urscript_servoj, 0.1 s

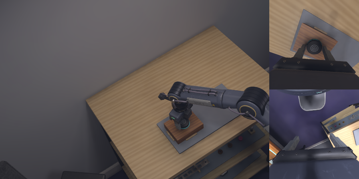R joints -24 27 25 90 -24 82 55, 377 9 252, 0 0 -100, 0 100 0, 110. L joints 34 46 -30 49 10 72 172, 436 653 69, 0 -1 -100, 73 -69 0, 61. Torso joints 516. Camera -468 697 1563, 60 8 -80, -10 -98 -18
servoj([-0.4234, 0.4677, 0.4310, 1.5777, -0.4259, 1.4238, 0.9637]) # right
rq_move(0) # right
servoj([0.5978, 0.8073, -0.5228, 0.8566, 0.1721, 1.2639, 3.0020]) # left
rq_move(114) # left
set_torso([0.516])

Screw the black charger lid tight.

servoj([-0.4240, 0.4669, 0.4315, 1.5753, -0.4253, 1.4267, 0.9634]) # right
servoj([0.4909, 0.8618, -0.8126, 0.8627, 0.4140, 1.2867, 3.0142]) # left
rq_move(142) # left
set_torso([0.515])
